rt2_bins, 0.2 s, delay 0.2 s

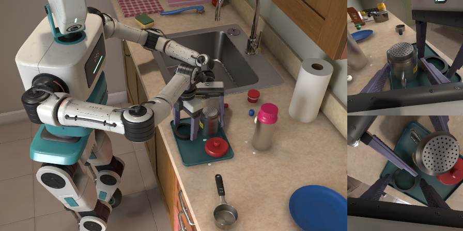R 455 -11 26, 0 -1 -100, 71 -71 1, 92. L 541 15 41, 16 -89 -43, -98 -18 1, 91. Base. Camera 557 -1013 1049, -10 72 -69, 99 15 0

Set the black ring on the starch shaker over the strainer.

0 128 128 128 128 128 128 112 128 128 128 128 128 128 191 128 128 128
